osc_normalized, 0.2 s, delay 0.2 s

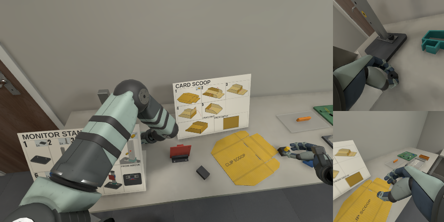R 536 -254 230, 41 58 -71, 80 -60 -2, 34, tips 13 16 105, 20 62 105, 5 62 105, -8 34 55. L 487 307 19, 24 4 -97, 23 -97 1, 20, tips 13 -21 105, 20 -53 105, 6 -54 106, -8 -34 53. Base. Head 23 46. Camera 129 31 692, 64 28 -72, 40 -92 0

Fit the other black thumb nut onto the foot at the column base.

[0.000, 0.000, 0.000, 0.000, 0.000, 0.000, 0.15, 0.000, 0.000, 0.000, 0.000, 0.000, 0.000, 0.000, 0.000, 0.000, 0.000, 0.000, 0.000, 0.031, -0.001, 0.144, 0.000, 0.000, 0.000, 0.88, 0.001, -0.006, -0.002, 0.000, 0.000, 0.000, 0.000, 0.000, 0.000, 0.000, 0.000, 0.000, 0.000, 0.000, 0.000, 0.000, 0.000]
